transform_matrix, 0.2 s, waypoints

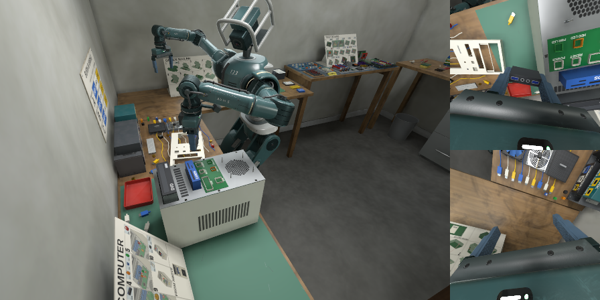R 401 -387 321, 0 -1 -100, 86 50 0, 110. L 424 406 289, -1 0 -100, 43 90 -1, 55. Base. Camera 572 1063 759, -30 -74 -60, -93 37 2
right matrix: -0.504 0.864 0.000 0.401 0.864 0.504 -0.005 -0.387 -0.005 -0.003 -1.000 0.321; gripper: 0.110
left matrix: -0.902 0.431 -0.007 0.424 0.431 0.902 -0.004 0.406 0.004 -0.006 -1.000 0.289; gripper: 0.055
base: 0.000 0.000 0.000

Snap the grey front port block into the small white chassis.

right matrix: -0.515 0.857 0.000 0.401 0.857 0.515 -0.009 -0.387 -0.008 -0.004 -1.000 0.321
left matrix: -0.987 0.161 -0.004 0.428 0.161 0.987 -0.001 0.505 0.004 -0.001 -1.000 0.322; gripper: 0.046
